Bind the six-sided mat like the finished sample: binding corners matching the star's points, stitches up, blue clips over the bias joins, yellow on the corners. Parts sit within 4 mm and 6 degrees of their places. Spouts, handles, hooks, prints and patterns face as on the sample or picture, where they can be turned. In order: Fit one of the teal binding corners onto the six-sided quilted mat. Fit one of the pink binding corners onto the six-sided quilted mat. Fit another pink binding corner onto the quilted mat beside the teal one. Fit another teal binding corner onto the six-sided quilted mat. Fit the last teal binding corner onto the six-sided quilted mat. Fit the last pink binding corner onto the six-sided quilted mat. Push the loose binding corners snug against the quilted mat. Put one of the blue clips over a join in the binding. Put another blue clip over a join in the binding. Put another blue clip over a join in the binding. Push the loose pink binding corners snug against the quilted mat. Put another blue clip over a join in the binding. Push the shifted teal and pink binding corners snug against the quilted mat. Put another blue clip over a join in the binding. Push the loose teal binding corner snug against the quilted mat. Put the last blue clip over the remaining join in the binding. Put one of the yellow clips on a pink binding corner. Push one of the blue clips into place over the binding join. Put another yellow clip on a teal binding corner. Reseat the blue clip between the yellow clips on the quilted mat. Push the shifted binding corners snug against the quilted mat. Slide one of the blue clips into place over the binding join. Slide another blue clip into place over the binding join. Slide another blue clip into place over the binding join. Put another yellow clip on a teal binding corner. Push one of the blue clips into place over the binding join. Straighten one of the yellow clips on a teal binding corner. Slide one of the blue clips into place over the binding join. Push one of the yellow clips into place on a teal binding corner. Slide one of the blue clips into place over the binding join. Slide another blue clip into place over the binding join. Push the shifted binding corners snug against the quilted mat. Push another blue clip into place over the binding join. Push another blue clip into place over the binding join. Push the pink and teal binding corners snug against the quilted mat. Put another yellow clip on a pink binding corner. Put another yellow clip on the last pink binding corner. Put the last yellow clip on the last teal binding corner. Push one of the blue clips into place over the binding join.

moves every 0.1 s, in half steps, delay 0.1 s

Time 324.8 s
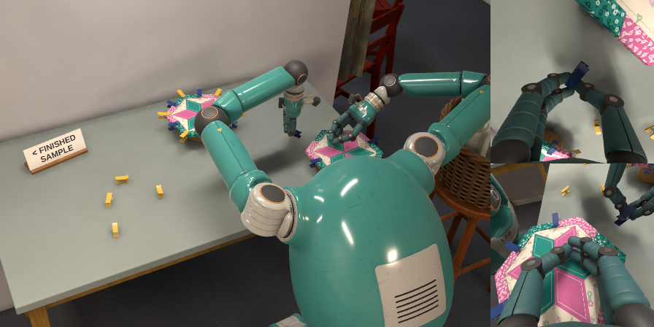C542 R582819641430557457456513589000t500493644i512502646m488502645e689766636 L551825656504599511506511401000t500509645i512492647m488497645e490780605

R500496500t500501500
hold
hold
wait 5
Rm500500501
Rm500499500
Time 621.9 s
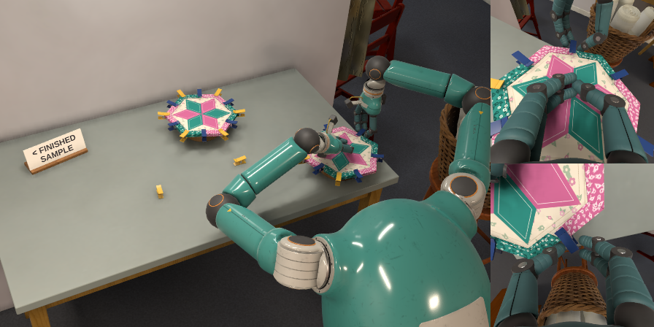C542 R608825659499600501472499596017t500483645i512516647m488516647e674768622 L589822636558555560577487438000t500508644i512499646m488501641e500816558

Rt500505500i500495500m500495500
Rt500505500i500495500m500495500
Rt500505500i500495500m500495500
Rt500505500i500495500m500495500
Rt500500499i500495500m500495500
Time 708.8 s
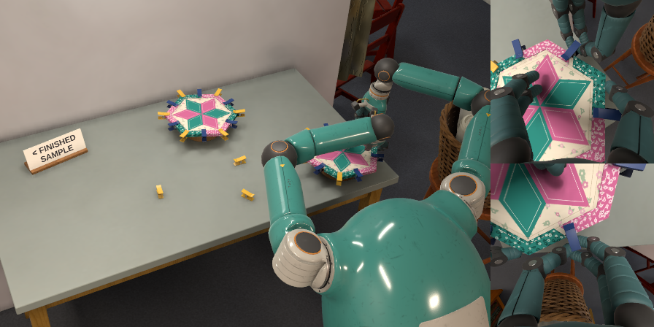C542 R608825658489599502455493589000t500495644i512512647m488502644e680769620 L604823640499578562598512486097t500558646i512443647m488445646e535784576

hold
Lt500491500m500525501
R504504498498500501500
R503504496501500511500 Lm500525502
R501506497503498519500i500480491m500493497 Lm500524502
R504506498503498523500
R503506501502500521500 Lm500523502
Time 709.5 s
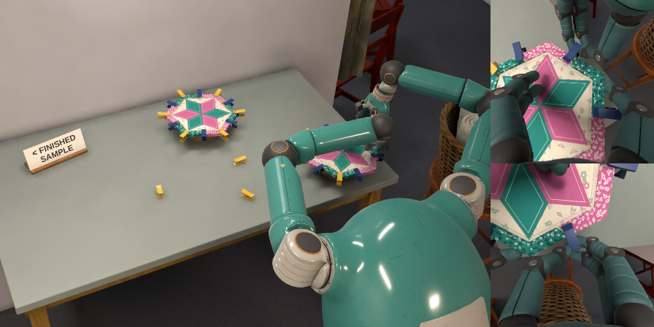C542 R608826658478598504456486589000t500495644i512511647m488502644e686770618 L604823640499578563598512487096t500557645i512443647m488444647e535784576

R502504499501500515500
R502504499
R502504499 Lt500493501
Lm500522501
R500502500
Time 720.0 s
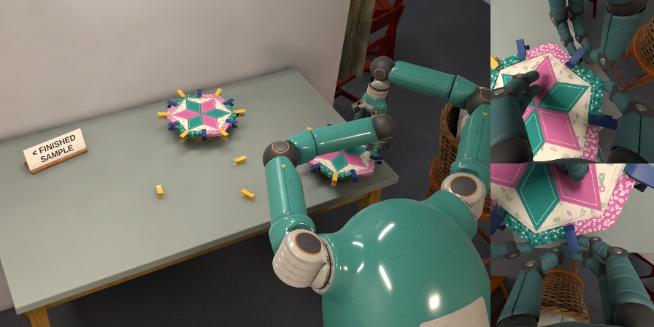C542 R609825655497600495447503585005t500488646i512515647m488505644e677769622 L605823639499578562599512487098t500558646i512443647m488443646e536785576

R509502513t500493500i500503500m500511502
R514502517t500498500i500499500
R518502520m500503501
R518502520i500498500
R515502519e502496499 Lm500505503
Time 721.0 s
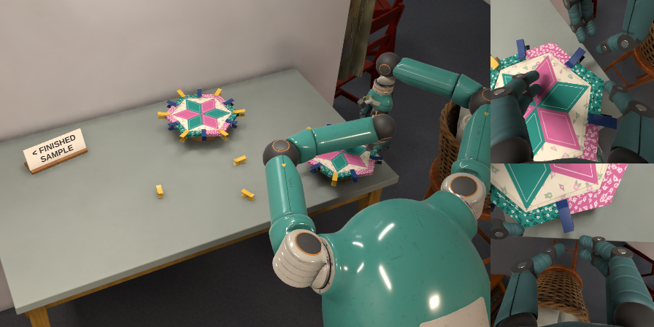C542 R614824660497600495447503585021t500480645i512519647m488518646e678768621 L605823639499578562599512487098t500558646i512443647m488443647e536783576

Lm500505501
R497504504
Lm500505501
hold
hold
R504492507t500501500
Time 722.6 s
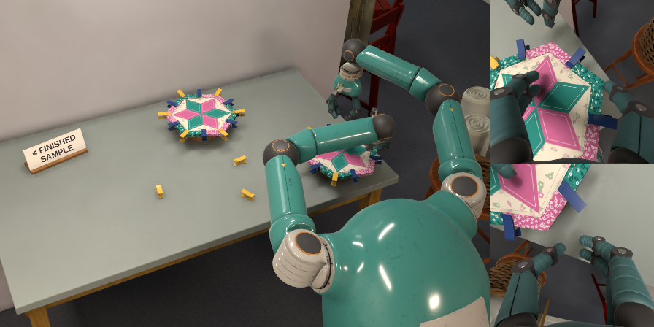C542 R589821673500600499418501557021t500481645i512519647m488518646e649771627 L604823640499578562599512488098t500558646i512443647m488443646e535784576

R449510498504480503500e461500499
R477516492503490501500e493498499
R494522489
R503518494
R502508499
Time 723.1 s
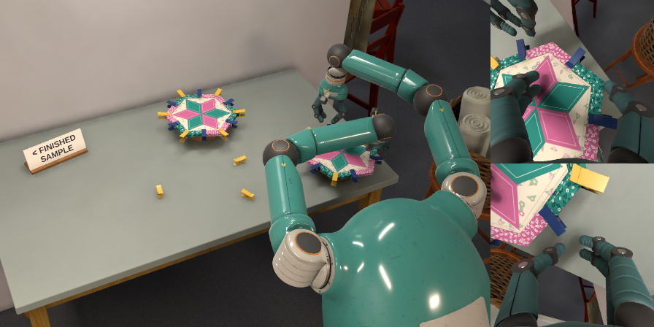C542 R581825671500600501411499546021t500481645i512519647m488518646e642772627 L605823640499578562599512487098t500558646i512443647m488443646e535783576

hold
hold
R500504491
R498504480497500499500
R499504478
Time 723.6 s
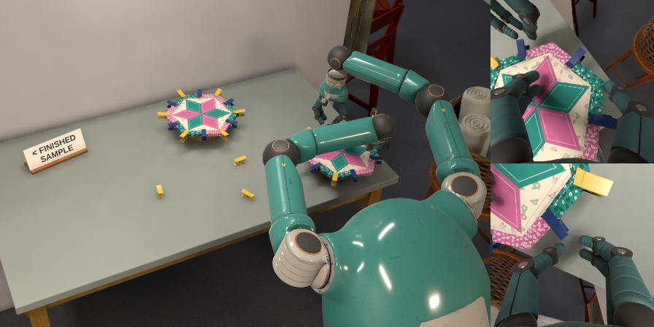C542 R581825670499600501411499546021t500481645i512519647m488518646e643772627 L605823640499578562599512487098t500558646i512443647m488443646e535783576

R500504479
R503504480500500500500
R502502483
R500502491
hold
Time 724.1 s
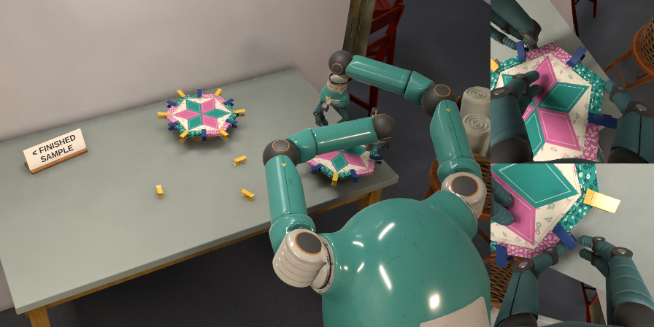C542 R581825664500600501411499546019t500482645i512519647m488518646e647771627 L605823640499578562599512488098t500558646i512443647m488443646e535783576

Rt500498501
Rt500497501
hold
Rt500503501i500495500m500495500
Rt500504500
Rt500504500i500494500
Rt500505500i500494500m500495500
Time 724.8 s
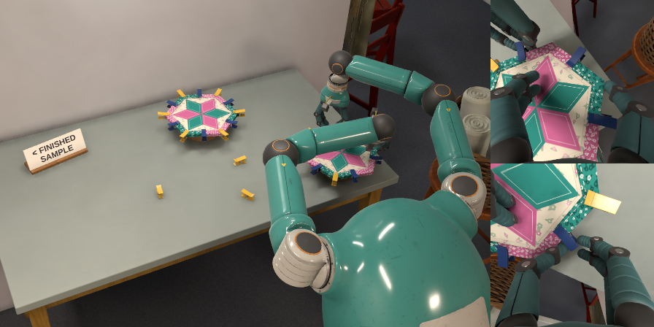C542 R581825664500600501411499546012t500486645i512514647m488514647e647771627 L605823640499578562599512487098t500558646i512443647m488443646e535783576

Rt500505500i500494500m500495500
Rt500505500i500494500m500495500
Rt500505500i500494500m500495500
Rt500500499i500499499m500495500
Rm500495500
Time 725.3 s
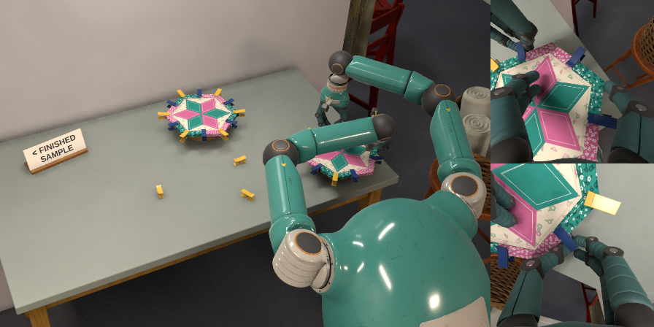C542 R581825664499600501411499546002t500490646i512510648m488508647e647771627 L605823640499578562599512487098t500558646i512443647m488443646e535783576

Rt500504498i500495498m500499499
Rt500508497i500493497m500498498
Rt500507498i500493498
hold
Ri500493498
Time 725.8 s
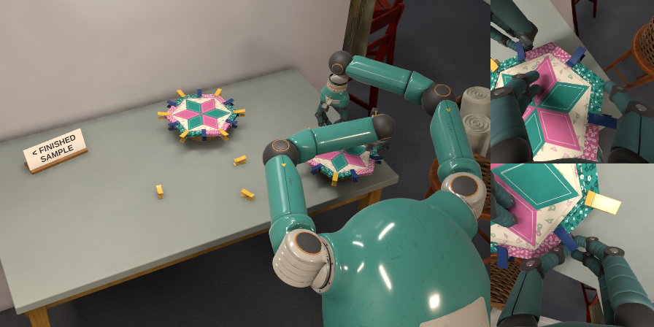C542 R581825664499600501411499546000t500491645i512510647m488504645e647771627 L605823640499578562599512487098t500558646i512443647m488443646e535783576

Rt500505498
hold
Lm500506503
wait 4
Lm500505501
hold
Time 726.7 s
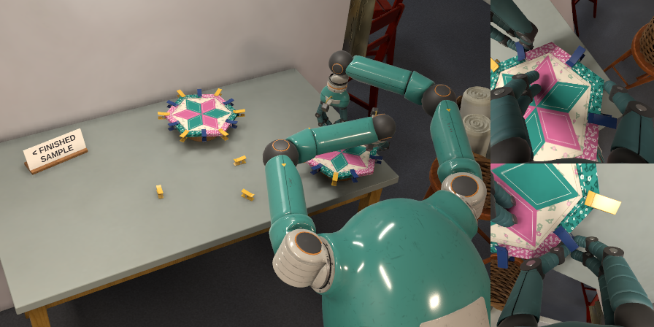C542 R581825664499600501411499546000t500491645i512510648m488504645e647771627 L605823639498578562599512488098t500558646i512443647m488443647e536783576

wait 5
Lm500506502
hold
R499502503500498500500t500507498i500491497m500499500
R496502502500490500500t500508496i500490496m500498499
R496502500499480498500
R493504499499474498500t500508496m500498499
R495504498500474500500
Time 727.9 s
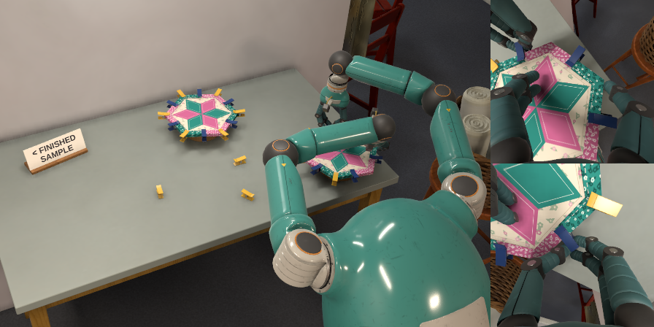C542 R581825664499600501407499537000t500492645i512510648m488503644e646772627 L604823640499578562599512487098t500558646i512443647m488443647e535783576

R496502500500478500500
R498502501499484498500
hold
hold
hold
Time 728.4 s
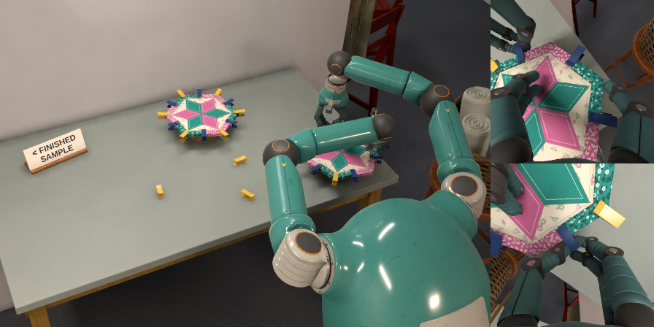C542 R580825663499600501403499523000t500493645i512510647m488503644e646772628 L604823640499578562599512488098t500558646i512443647m488443647e535783576

hold
hold
hold
hold
hold
hold
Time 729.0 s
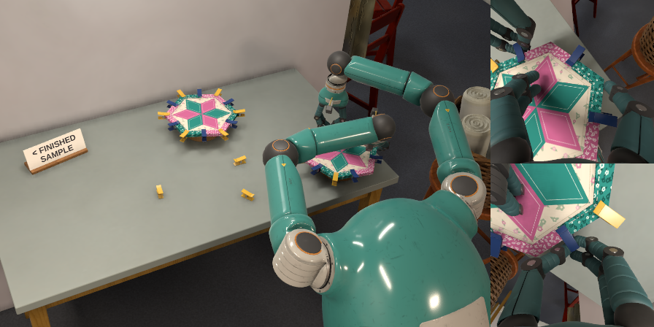C542 R580825663499600501403499524000t500493645i512510647m488503644e646772628 L604823640499578562599512488098t500558646i512443647m488443647e535783576

hold
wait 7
Lm500506501
hold
Rt500505498i500493498m500499500
Rt500501500i500498500m500499500 Lm500506502
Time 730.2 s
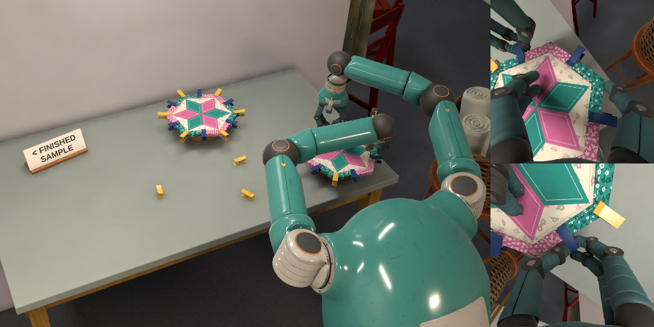C542 R580825663499600501403499524000t500493645i512510647m488503644e646772628 L604823640499578562599512487098t500558646i512443647m488443646e535783576

Rt500499500i500501500m500501500
Rt500498500i500503500m500503500
R497504504t500497500i500504500m500505500
Rt500495500i500506500m500507501
Rt500489499i500509499m500511501 Lm500506503
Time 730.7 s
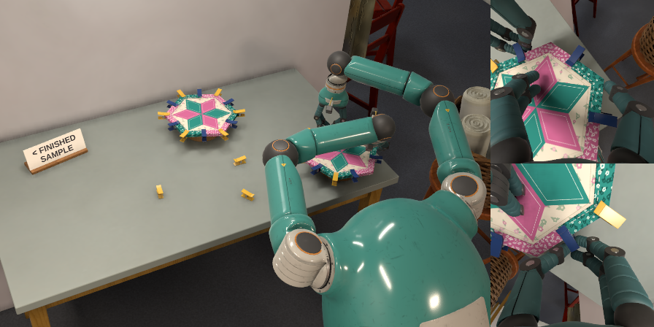C542 R580825663500600500403500524003t500489645i512513648m488506644e646772628 L604823640499578562599512487098t500558646i512443647m488442646e535783576

Rt500491500i500506499m500510502
Rt500494500i500503499m500508501
Rm500505501 Lm500506502
hold
hold
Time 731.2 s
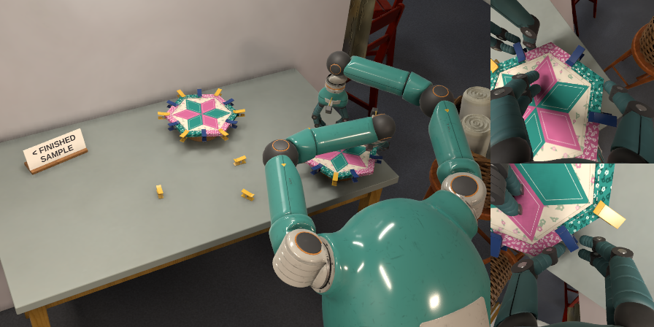C542 R580825663500600501403500524021t500481645i512519646m488518646e646772628 L604823640499578562599512487098t500558646i512443647m488443647e535783576

hold
R498502505 Lm500506502
hold
R497502511
R495502516
R493502524
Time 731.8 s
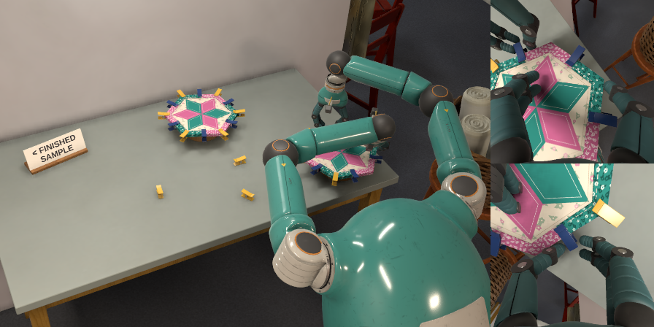C542 R579825664500600501403500524021t500480645i512519646m488518646e645772628 L604823640499578562599512488098t500558646i512443647m488443647e535783576

R492498527
R492488527
R494474523e480482493
R496456514
R497450506
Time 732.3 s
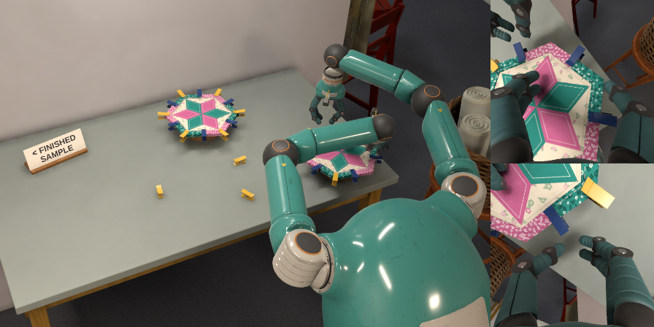C542 R578822670500600500403500524021t500480645i512519646m488518646e639771627 L604823640498578562599512488098t500558646i512443647m488443647e535783576

R499468503
hold
R499502503
hold
hold
Rt500498501i500502501m500502501
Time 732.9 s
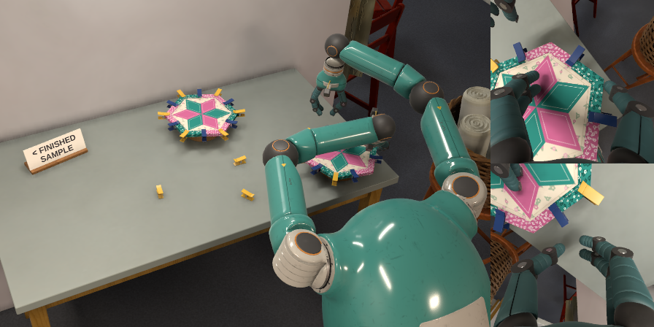C542 R578815670500600501403500524021t500480645i512519646m488518646e637768626 L604823640499578562599512487098t500558646i512443647m488443647e535784576

Rt500483504i500517504m500518504
Rt500454501i500546501m500546501
Rt500433489i500562493m500562493 Lm500507501
Rt500434478i500565481m500565481
Rt500456478i500541483m500542483
Ri500526484m500527484
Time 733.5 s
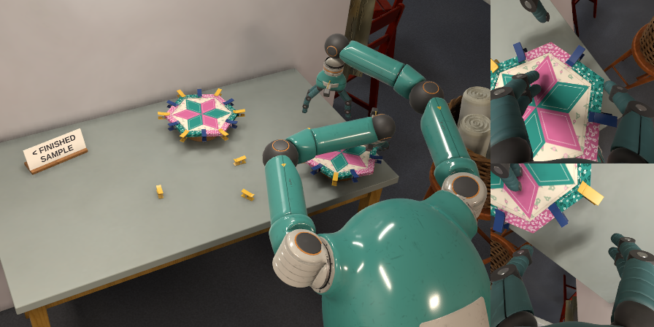C542 R578815670500600501403500524126t500411636i512585641m488584641e637768626 L604823640499578562599512487098t500558646i512443647m488443646e535784576

Ri500512491 Lm500506502
Rt500493494
hold
hold
R503502496500492500500t500505504i500494504m500494503
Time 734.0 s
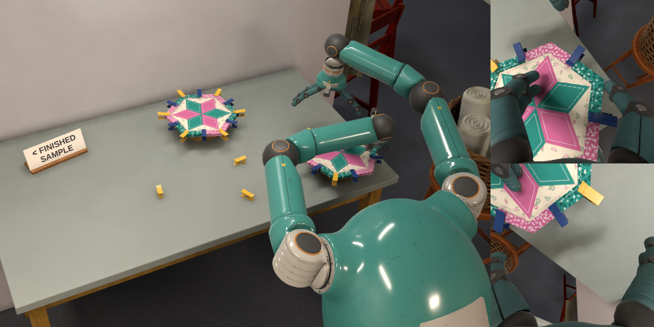C542 R578815670500600501403500524126t500398626i512602629m488602629e637768626 L604823640499578562599512487098t500558646i512443647m488443646e535784576

R504502486500484500500t500512510i500487508m500487508 Lm500507503
R505504475500474500500t500512510i500487509
R506504465498464501500t500503502i500500499m500499500
R507504458498458501500t500507504i500496502m500495502
R508504457498458501500t500504503i500496502m500496503
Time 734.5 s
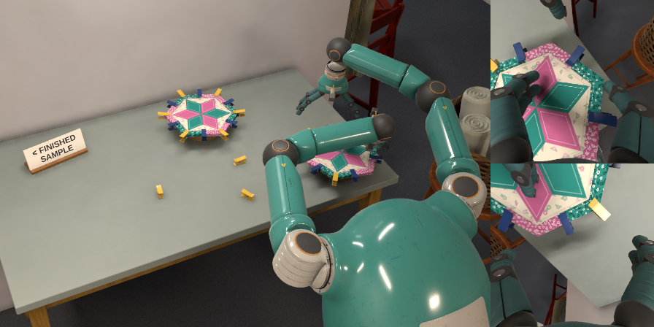C542 R579815664499600501400499501126t500408634i512592635m488592635e645768627 L604823640499578562599512487098t500558646i512443647m488443647e535784576

R508506459498462501500t500508505i500490506m500493505
R505506468498468501500t500515508i500485508m500487507e524494498
R502514483500482500500t500524510i500478509m500480508
R500520496500494500500t500500501i500500501m500498501
R499518503t500489495i500509496m500508497
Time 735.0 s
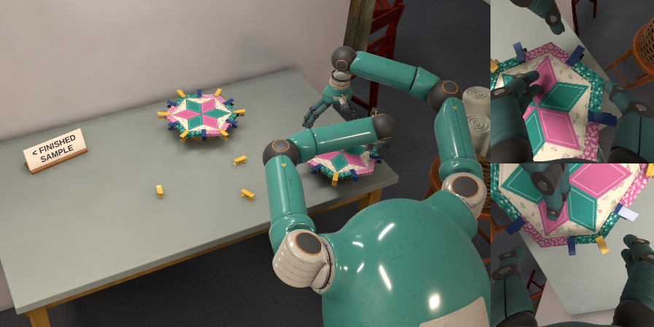C542 R580817655498600501403499474126t500423643i512578643m488579642e650767627 L604823640499578562599512487098t500558646i512443647m488443647e535784576

R499508503m500512495
hold
hold
hold
Lm500507501
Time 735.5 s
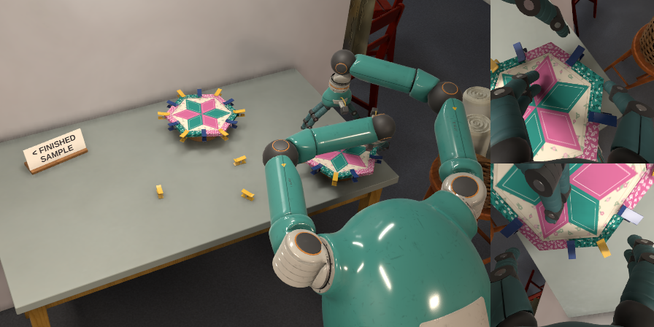C542 R580819655498600500403499474126t500412638i512586639m488586639e650768627 L604823640499578562599512488098t500558646i512443647m488443647e535784576

R499504503
R496514502
R496524500
R498528501
R499526503
R499522503
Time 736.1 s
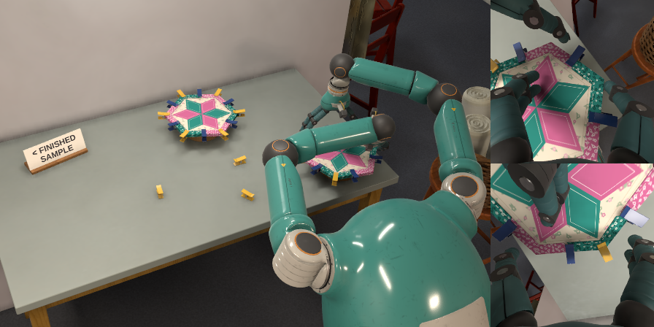C542 R580823655499600500403499474126t500412638i512586639m488587639e651771627 L604823640499578562599512487098t500558646i512443647m488443646e535784576

R499520503 Lm500506503
R499514503
hold
Lm500507502
hold
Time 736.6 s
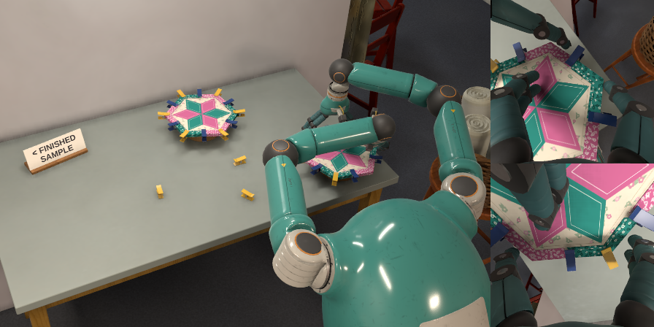C542 R580826655498600500403499474126t500412638i512586639m488587639e651772627 L604823640499578562599512487098t500558646i512443647m488443647e535784576

Rt500505504i500496503m500496503
R501500502t500506504i500495503
Rt500507504i500495503m500495503
R501500502t500506503i500495503m500495503
Rt500502501i500499500m500499500
Rt500504502i500498501m500497501
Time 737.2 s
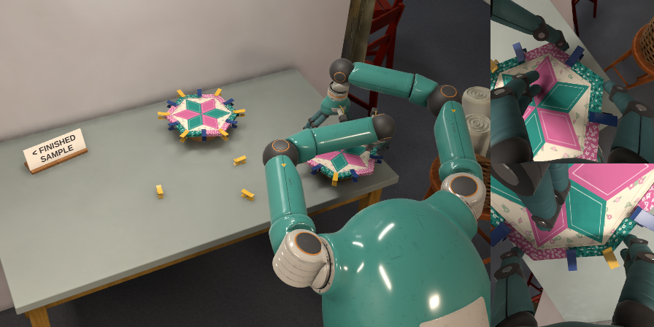C542 R580826655499600500403499474126t500418642i512581643m488581642e651772627 L604823640499578562599512488098t500558646i512443647m488443647e535784576

R501500502t500508503i500496502m500496502
Rt500509504i500494503m500494503
Rt500508504i500493503
Rt500507503i500492503m500496502
Rt500510504i500490504m500494503
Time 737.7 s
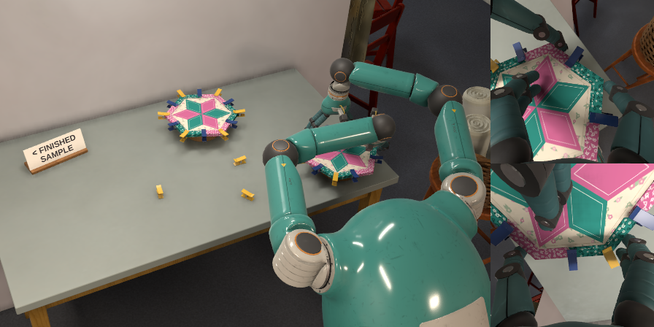C542 R581826655499600501403499474126t500422644i512579643m488575645e651772627 L604823640498578562599512488098t500558646i512443647m488443647e535784576

Rt500498499i500500501m500503499
Ri500500501
Rm500505498
Rt500499500
Ri500498501
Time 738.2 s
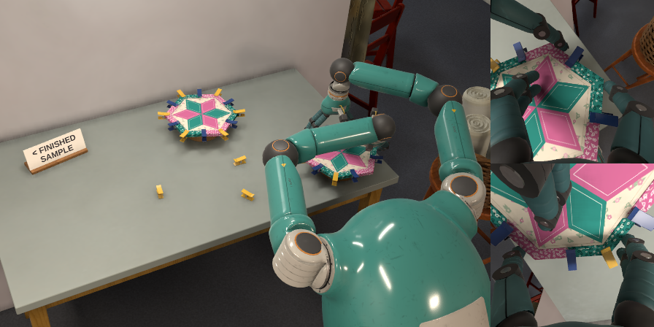C542 R580826655498600500403499474126t500419642i512579644m488578644e651772627 L604823640499578562599512488098t500558646i512443647m488443647e535784576

Rt500501501
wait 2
Rt500502501
hold
Rt500502501i500498501
Rt500503501
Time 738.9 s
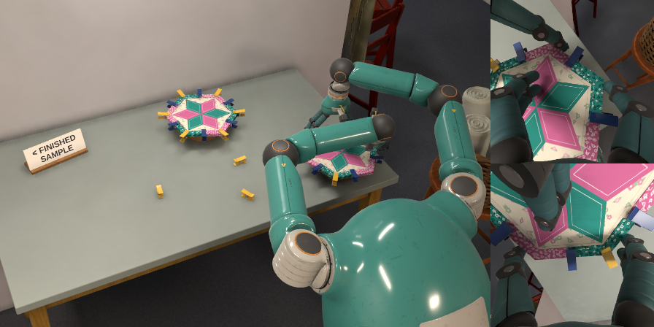C542 R581826655499600500403499474126t500420643i512579644m488578644e651772627 L604823640499578562599512488098t500558646i512443647m488443647e535784576

hold
Rt500503500
Ri500497501
hold
R498502501t500502501
hold
Rt500499500i500500499m500503498 Lt500502500i500498500m500505502
Rt500492495i500507494m500509494 L494526506494502489500
Rt500491494i500509493 L492528507493502488500m500504502
